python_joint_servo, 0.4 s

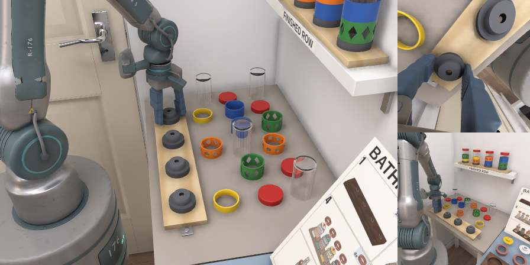R joints -55 11 131 2 43 -81, 228 296 27, -7 -6 -100, -70 -71 9, 57. Torso joints 33. Camera 509 -570 639, -16 79 -59, 99 16 -5
arm.servo_j([-0.968, 0.197, 2.292, 0.031, 0.743, -1.416])
arm.gripper.move(0.057)
torso.move(0.033)

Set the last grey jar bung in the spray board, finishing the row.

arm.servo_j([-0.974, 0.202, 2.286, 0.022, 0.751, -1.403])
arm.gripper.move(0.072)
